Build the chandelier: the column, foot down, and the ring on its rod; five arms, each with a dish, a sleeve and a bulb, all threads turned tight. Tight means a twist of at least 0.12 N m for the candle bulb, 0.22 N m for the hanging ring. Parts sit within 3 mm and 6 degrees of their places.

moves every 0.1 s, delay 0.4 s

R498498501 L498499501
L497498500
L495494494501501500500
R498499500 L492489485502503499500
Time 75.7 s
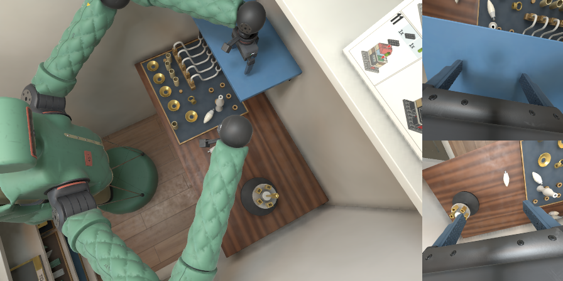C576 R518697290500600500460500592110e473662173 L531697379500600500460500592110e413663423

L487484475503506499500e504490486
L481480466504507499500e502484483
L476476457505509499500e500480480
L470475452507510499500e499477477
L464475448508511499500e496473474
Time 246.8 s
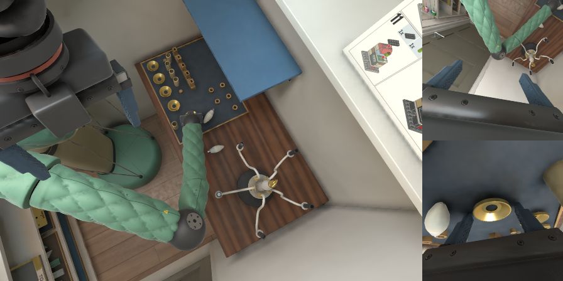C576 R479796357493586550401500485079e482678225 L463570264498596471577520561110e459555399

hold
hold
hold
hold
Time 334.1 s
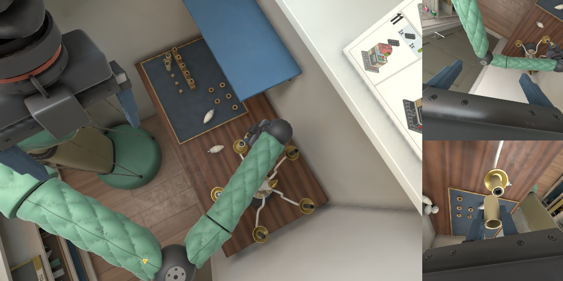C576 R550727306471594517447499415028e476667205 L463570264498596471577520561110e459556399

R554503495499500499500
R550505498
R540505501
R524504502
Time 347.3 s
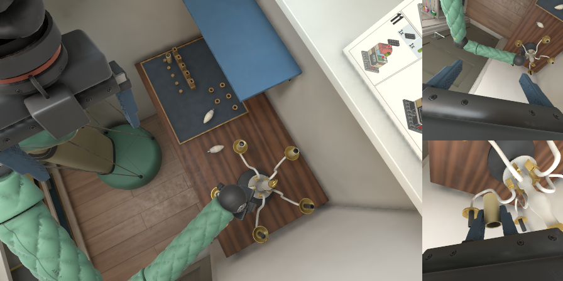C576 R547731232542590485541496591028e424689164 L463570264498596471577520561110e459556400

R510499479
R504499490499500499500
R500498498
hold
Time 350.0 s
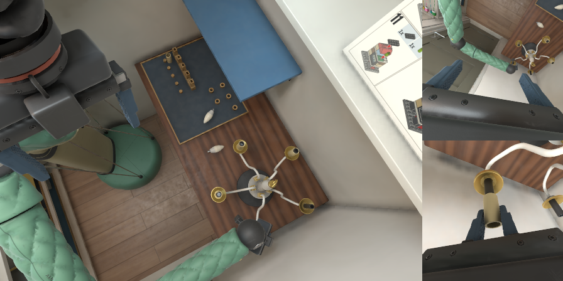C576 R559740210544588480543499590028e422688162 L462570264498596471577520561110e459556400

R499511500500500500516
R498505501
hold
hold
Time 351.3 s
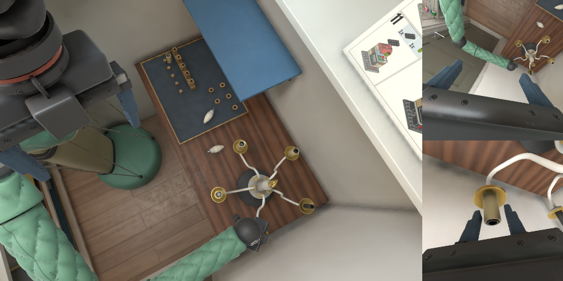C576 R557744211544588481543498590044e421690163 L463570264498596471577520561110e459556400

R472501553502495502500e506514510
R472503556501493502500
R471505557501491502500
R471505556501491502500
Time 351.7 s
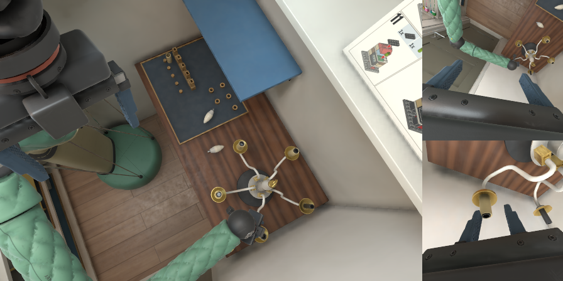C576 R549738224544588484540497591044e420689161 L462570264498596471577520561110e459556400

R472505555501491502500
R471506557501490502500e511518518
R472507556501490502500e512517519
R471507558501489501500
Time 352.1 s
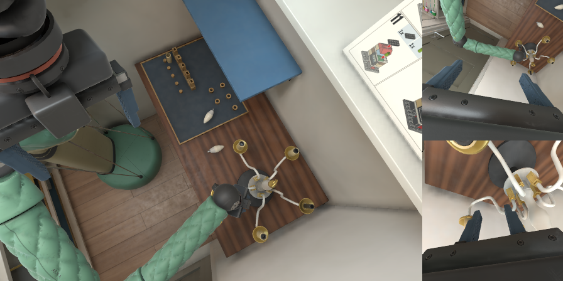C576 R535741252543590492527496596044e422695166 L463570264498596471577520561110e459556400

R472507556501489501500
R472508556501489501500
R472508555501488501500
R471508557501488501500e513520527
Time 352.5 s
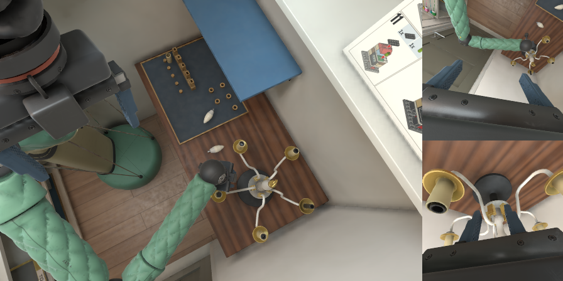C576 R525744273542591499514495599044e426703174 L462570264498596471577520561110e459556400

R471508557501488501500e514519529
R472508555501488500500e512519529
R471508556501487500500e511520531
R471508557501487500500e511520533
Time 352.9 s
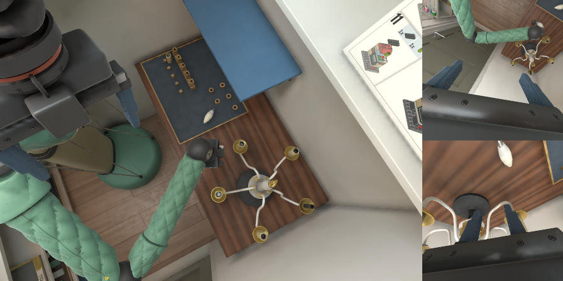C576 R511749301540591508494494600044e431713185 L462570264498596471577520561110e459556400

R471508556501488500500e511519534
R470509556501488499500e510518535
R470509556501488499500e509517536
R470509556501487499500e509517537
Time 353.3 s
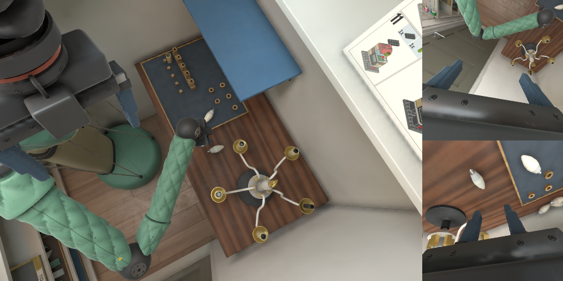C576 R501753323538591516477493597044e436722198 L462570264498596471577520561110e459556399

R471508554501488498500e508516537
R471508554501488498500e507515539
R470509556501488498500e506513541
R471509554501489498500e505512541
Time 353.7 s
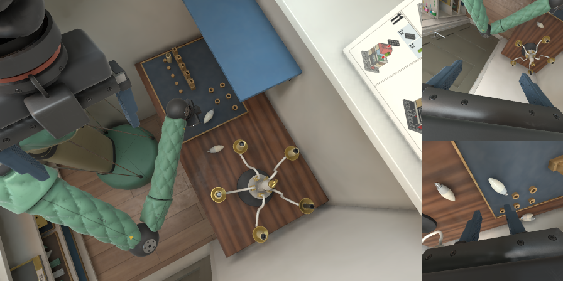C576 R488757347535591524459492591044e440730215 L462570264498596471577520561110e459556399

R469509556501489498500e505512543
R470509554501490498500e504511543
R470508554501490498500e503509543
R470509554501490498500e502508544
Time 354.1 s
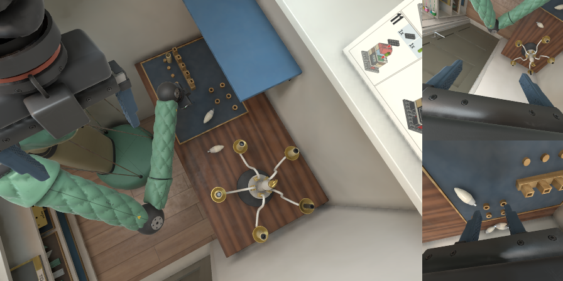C576 R474762375533589532442493581044e442736233 L462570264498596471577520561110e459556399

R471510554501491497500e500507545
R471510554500491497500e499506546
R471510553500492498500e498504548
R471512553499493498500e496503549
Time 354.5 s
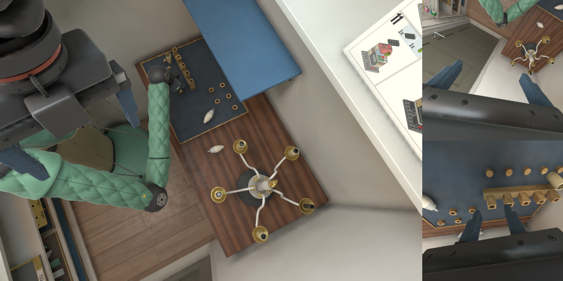C576 R463766396531588537431494572044e443741253 L462570264498596471577520561110e459556398

R473513550499494497500e494502548
R475514548499495497500e493501546
R482514535
R488511523500499500500
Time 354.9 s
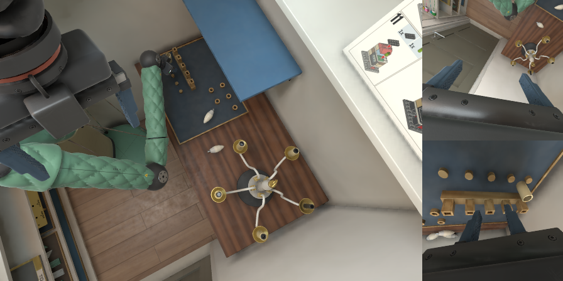C576 R449773423530587540422498562044e442744275 L462570264498596471577520561110e459556398

R494506510
R498501502
hold
hold
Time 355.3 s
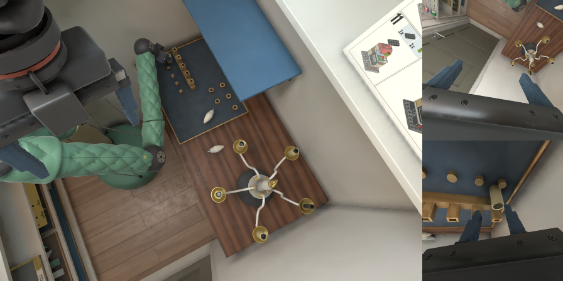C576 R442779437530587540420500560044e438745290 L462570265498596471577520561110e459556398

hold
hold
hold
R499499499
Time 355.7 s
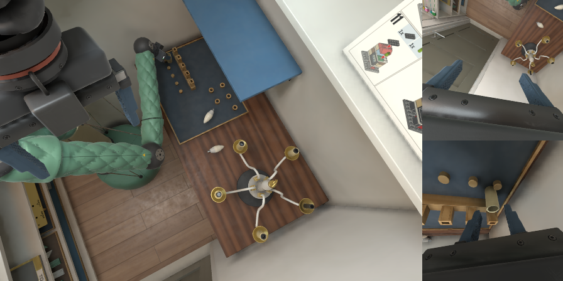C576 R443779437530587540420500560044e438745291 L463570264498596471577520561110e459556398

hold
R499499499
hold
hold
R501505502
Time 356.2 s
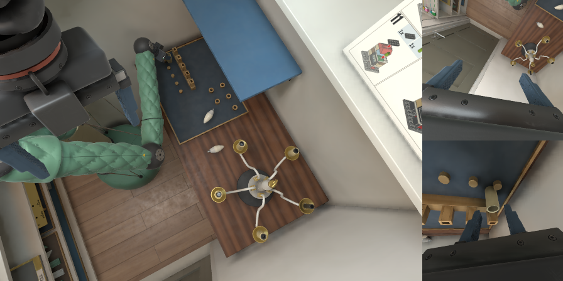C576 R443779437530587540420500560044e438745291 L462570264498596471577520561110e459556398

R503512506
R504517508
R505519509
R505518508e501498507
R504514507
R502507504
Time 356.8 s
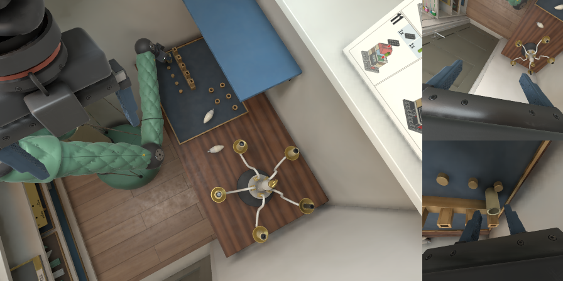C576 R444783438530587540420500560044e436746292 L462570264498596471577520561110e459556398

hold
hold
R499498499500500500480
hold
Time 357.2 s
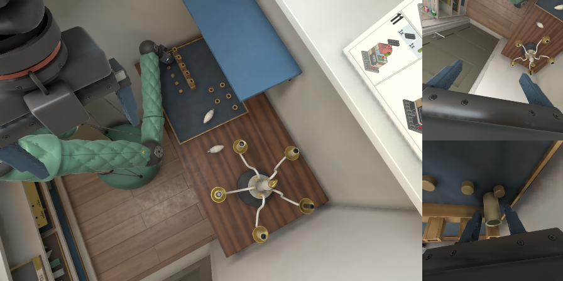C576 R446791442530587540420500560044e436746295 L462570264498596471577520561110e459556398

hold
hold
hold
hold
R499489498
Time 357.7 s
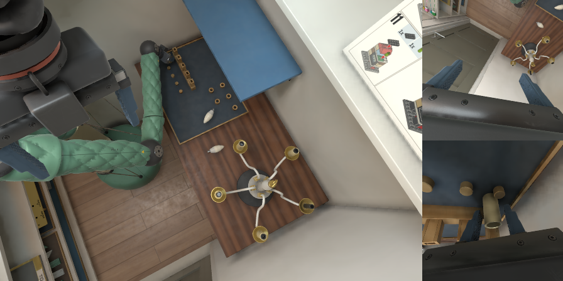C576 R446791442530587540420500560028e436746295 L462570264498596471577520561110e459556398

R500479494
R505474481
R510474467e516494470
R516475456500501500500e518493459
R520475451501502501500e516493454
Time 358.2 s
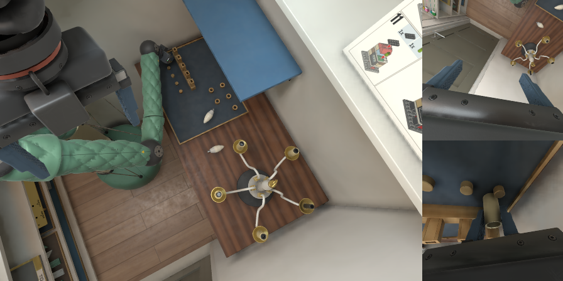C576 R446786441530587540420500560028e437745294 L462570264498596471577520561110e459556398

R524475449501503501500e514492451
R525475449501503501500e513490452
R526476451501503502500e512489453
R527477453501504502500e511487454
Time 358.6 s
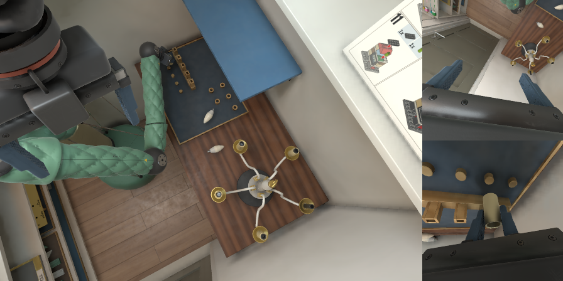C576 R452777426530587540420499560028e443743277 L462570264498596471577520561110e459556398

R529477453501504502500
R529478453501504502500
R530478453501504501500
R530478455501504501500e507480458
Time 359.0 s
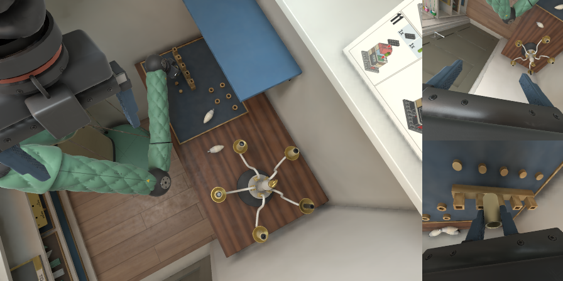C576 R465765401530586541424496565028e448738255 L462570264498596471577520561110e459556398

R531478456501504502500e507478458
R533478456501504502500e504478460
R533479456501505502500e502479461
R533480457501505502500e501478463
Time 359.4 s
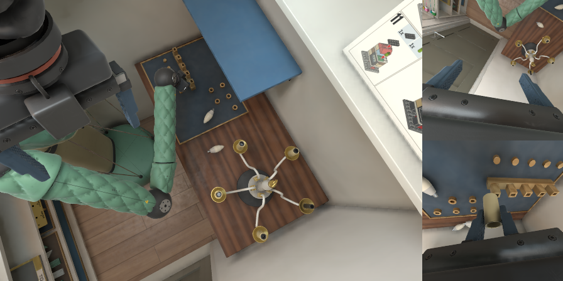C576 R478756380530586541428492569028e450731235 L463570264498596471577520561110e459556398

R534479457501504502500e501477464
R535479458501504502500e500477466
R536480457501505502500e499478468
R536480458501505501500e499478471
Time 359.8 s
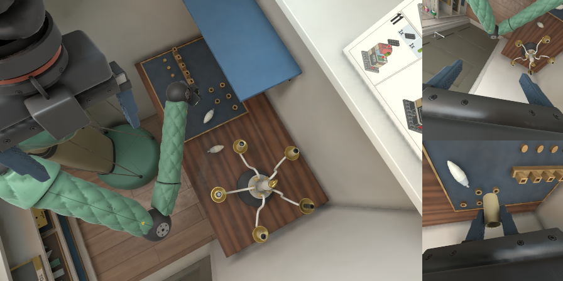C576 R491748362530587540433489573028e450722217 L463570264498596471577520561110e459556399

R537480458500506501500
R539480458500506501500
R539481458499506501500
R540482459498507500500
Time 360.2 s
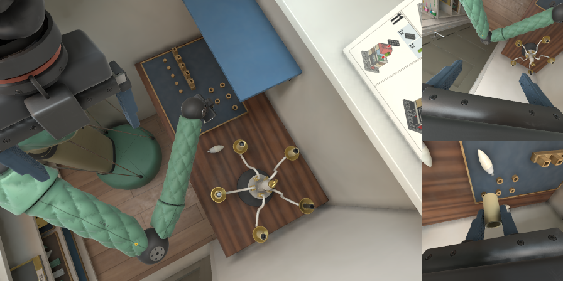C576 R507739342530587540438485577028e450712203 L463570264498596471577520561110e459556399

R540482459498507500500
R540483459498507500500
R541483459498507500500
R542484460498507500500e506483494
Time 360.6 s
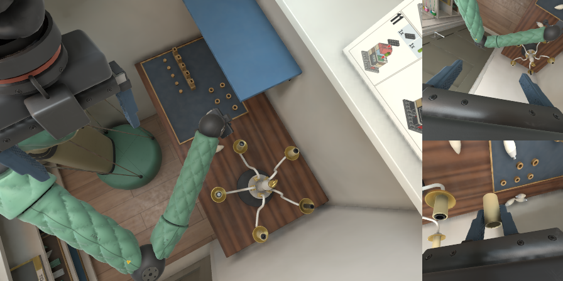C576 R527730321532587536447485583028e449703193 L463570264498596471577520561110e459556399

R542485460498508499500e507484496
R543486460498508499500e508487499
R543488461497508499500
R543488461497508499500
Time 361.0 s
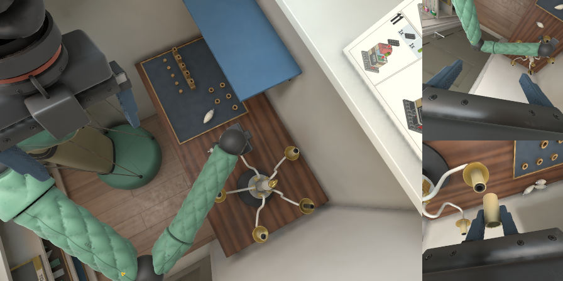C576 R544724304535588531455487588028e450695188 L463570264498596471577520561110e459556399

R543490461497507498500
R544491460497507498500
R544494460497507498500
R544496460498508498500
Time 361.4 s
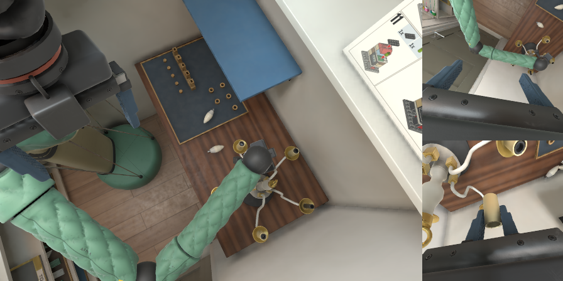C576 R566719284539589523467490594028e453689187 L463570264498596471577520561110e459556400

R543500459498508498500e516493514
R542504459497507498500e516493516
R539510458497507498500e516497518
R535515461497507498500e514500519
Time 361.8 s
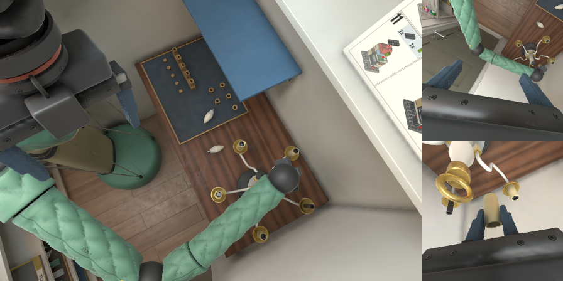C576 R586717265543589515478494597028e457686189 L463570264498596471577520561110e459556400

R526517469498505498500
R516516479498504498500
R509514488
R505509496
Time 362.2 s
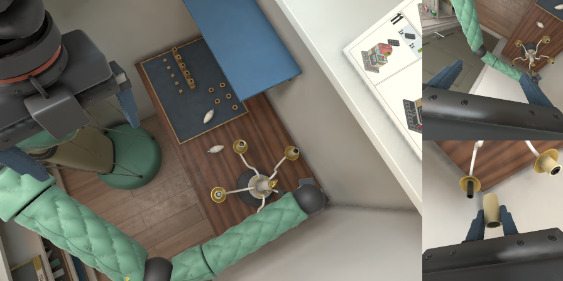C576 R602720248545589509487497599028e462683193 L463570264498596471577520561110e459556400

hold
R499500502
hold
hold
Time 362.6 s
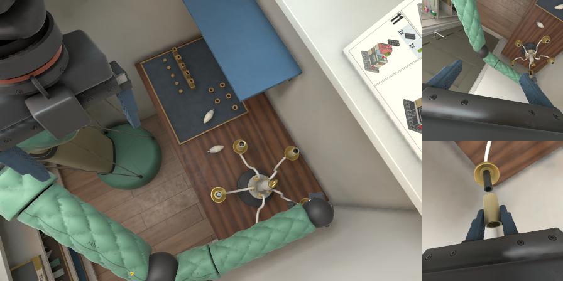C576 R610728240547588505491499600028e463684196 L462570264498596471577520561110e458556400

hold
hold
R498497502
R498496502
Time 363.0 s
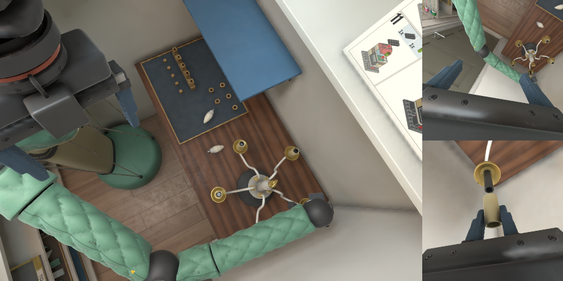C576 R610728240547588505491499600028e463684196 L463570264498596471577520561110e458556400

hold
hold
hold
R499508501
R499518501
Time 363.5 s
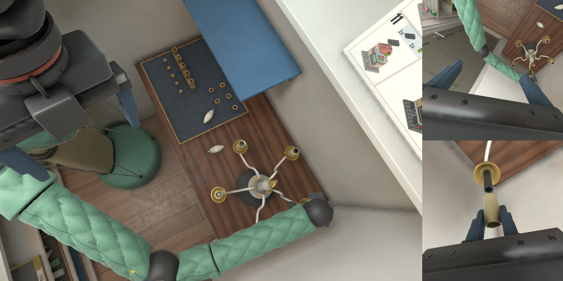C576 R610728240547588505491499600028e463684196 L462570264498596471577520561110e458556400

R499520501
R499515500
R498507500
hold
hold
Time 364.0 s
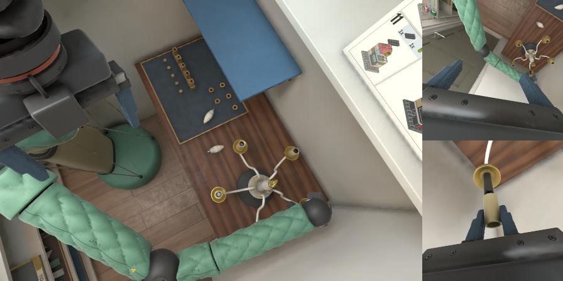C576 R610734240547588505491499600028e463687197 L462570264498596471577520561110e458556400

hold
R499497501
R499501501
R499508501
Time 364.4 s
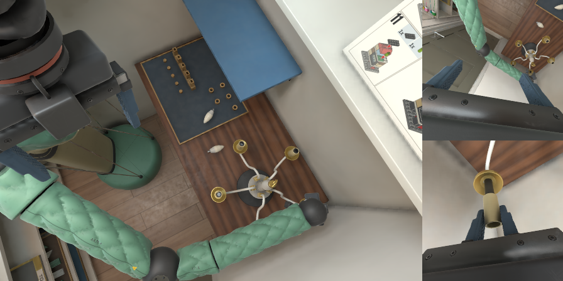C576 R610737240547588505491499600028e463688197 L463570264498596471577520561110e458556400

R498516501
R498520501
R498519501
R498514502
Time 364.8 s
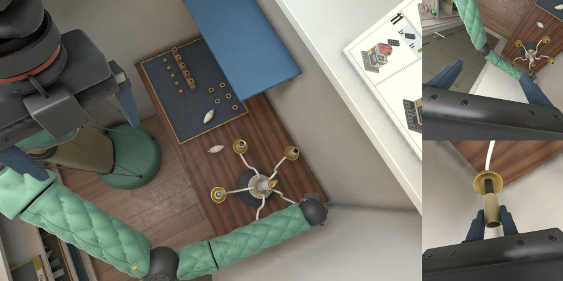C576 R610740240547588505491499600028e463689198 L462570264498596471577520561110e458556400

R498509502500500500515
hold
hold
hold
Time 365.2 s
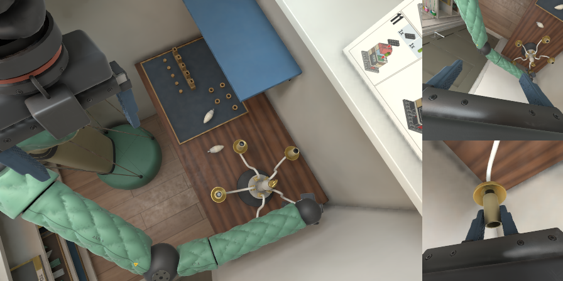C576 R610749240547588505491499600028e462692200 L463570264498596471577520561110e458556400

hold
hold
hold
hold
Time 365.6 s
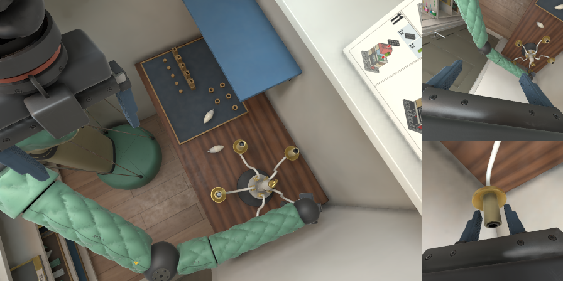C576 R610749240547588505491499600043e462693200 L463570264498596471577520561110e458556400

hold
Re505512517
Re503521523
Re503523526
Re503521527
Re503520527
Re504519529
Re504518529
